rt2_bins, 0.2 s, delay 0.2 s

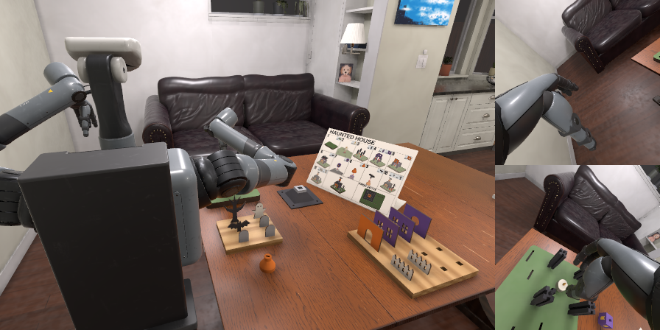R 669 -358 190, 6 -2 -100, 98 -19 6, 44, tips 17 16 124, 26 77 124, 6 77 125, -13 40 67. L 582 167 372, 0 0 -100, -100 0 0, 96, tips 17 13 122, 29 -106 123, 6 -107 125, -18 -107 121. Base. Camera -521 -87 673, 86 -28 -42, -31 -95 1

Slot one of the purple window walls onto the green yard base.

0 94 115 132 128 128 113 138 128 128 128 128 128 128 128 128 128 128 128 128 128 128 128 128 128 128 0 128 128 128 128 128 128 128 128 128 128 128 128 128 128 128
